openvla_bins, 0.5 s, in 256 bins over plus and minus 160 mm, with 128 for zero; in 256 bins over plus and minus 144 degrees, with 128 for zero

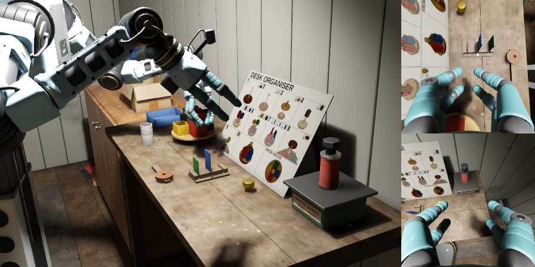R 43 -63 857, 69 58 43, 29 32 -90, 69, tips 19 -42 131, 19 43 131, -19 42 131, -19 -42 131. L 10 -40 1354, 20 98 -4, -93 18 -33, 18, tips 18 17 131, 19 -17 131, -19 -16 131, -19 16 131. Base. Camera 567, -5 -94 -34

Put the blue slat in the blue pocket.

128 128 128 128 128 128 158 128 128 128 128 128 128 128 128 128 128 128 128 138 167 57 127 127 128 38 128 127 128 128 129 128 128 128 128 128 128 128 128 128 128
